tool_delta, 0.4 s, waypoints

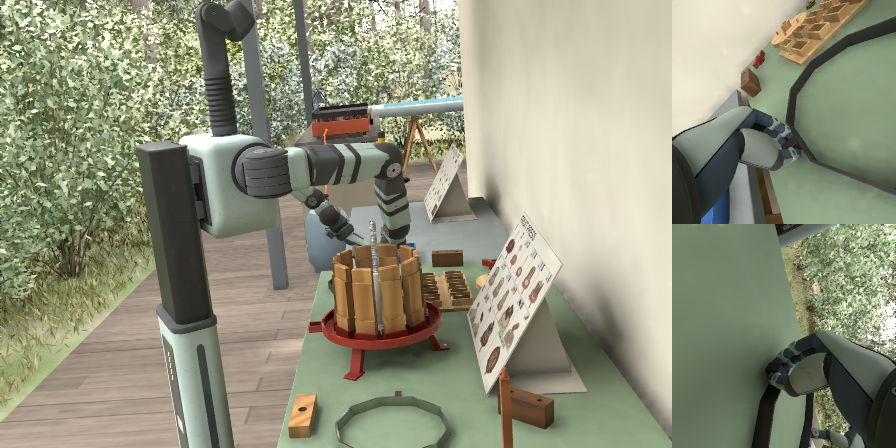R 11 671 1848, 3 91 42, -100 0 6, 8, tips 12 28 104, 18 49 105, 4 49 105, -8 34 51. L 25 670 2087, -1 99 -17, -100 1 7, 9, tips 13 -29 105, 20 -50 106, 5 -51 105, -9 -34 50. Base. Camera 686, -2 24 97, 99 10 0

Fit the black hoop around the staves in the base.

R482505466500498499492t503522492i499488496m501488495r500500497 L505498462500500500491t502478490i498511496m499508496r500498497 B500500500
